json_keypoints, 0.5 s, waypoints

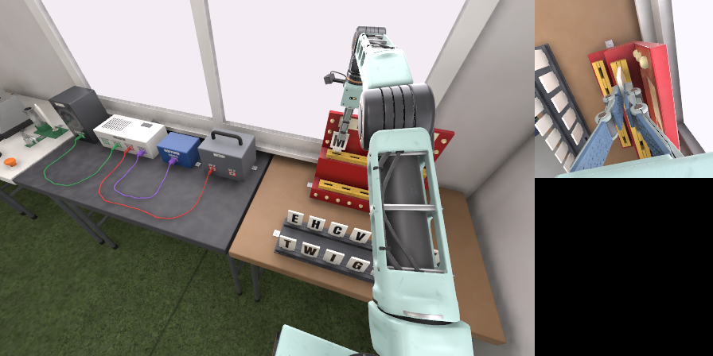R 693 133 264, 1 0 -100, 100 0 1, 5. Base. Camera -5 161 750, 64 22 -74, 32 -95 0
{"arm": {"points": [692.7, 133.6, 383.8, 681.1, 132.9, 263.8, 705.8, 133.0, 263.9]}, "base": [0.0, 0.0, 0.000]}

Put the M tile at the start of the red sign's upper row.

{"arm": {"points": [692.6, 132.5, 370.9, 683.5, 131.9, 250.9, 703.5, 132.0, 251.0]}, "base": [-0.1, 0.2, 0.000]}
